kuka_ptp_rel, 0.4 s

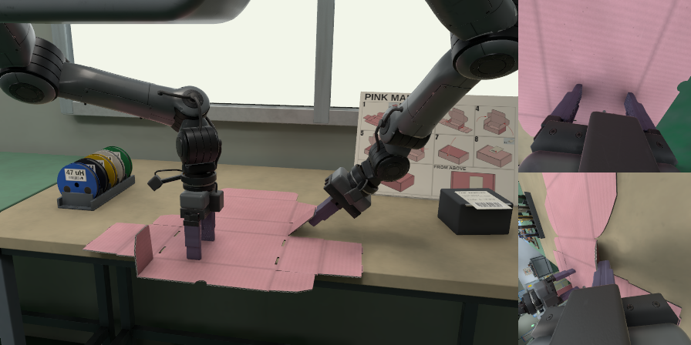R joints 54 38 -93 61 -31 28 109, 525 -175 887, 10 70 -70, 11 -71 -69, 0. L joints 45 15 -81 76 -73 -40 52, 390 43 865, 0 0 -100, -100 -1 0, 80. Torso joints 607. Base. Camera -471 -266 1285, 94 21 -28, 21 -98 0

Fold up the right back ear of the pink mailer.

R: PTP_REL {A1 3.53, A2 -1.33, A3 -0.55, A4 9.74, A5 -2.96, A6 -14.23, A7 7.23}
L: PTP_REL {A1 -0.07, A2 -0.03, A3 -0.09, A4 -0.22, A5 0.29, A6 0.03, A7 -0.26}
L: GRIP(79.6)
SET_torso({t1 1.5})
